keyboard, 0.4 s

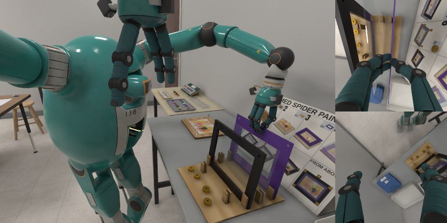R -35 69 302, 0 100 0, 42 0 91, 126, tips 0 -75 146, 12 74 147, -12 74 147. L 321 294 576, -10 99 -3, 95 10 31, 0, tips 0 7 145, 12 -7 147, -12 -7 146. Base. Camera 1264, 0 37 93, 100 1 0

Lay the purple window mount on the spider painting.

L> d6 r57 w2
